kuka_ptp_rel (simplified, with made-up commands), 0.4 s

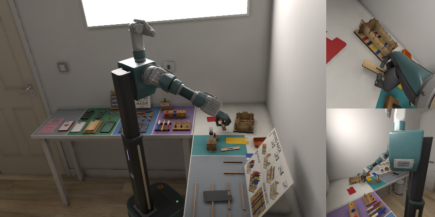R joints 44 58 -82 107 18 -76 107, 471 -279 36, -1 -1 -100, 75 -66 0, 10, tips 18 29 107, 19 63 108, 7 45 63, -10 43 56, -22 42 51. Torso joints 806. Base. Camera -796 -1478 1115, 49 74 -46, 80 -59 -11

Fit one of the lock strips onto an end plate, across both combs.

PTP_REL {A1 10.21, A2 9.34, A3 1.43, A4 0.64, A5 18.45, A6 13.51, A7 -33.37}
GRIP(0.0)
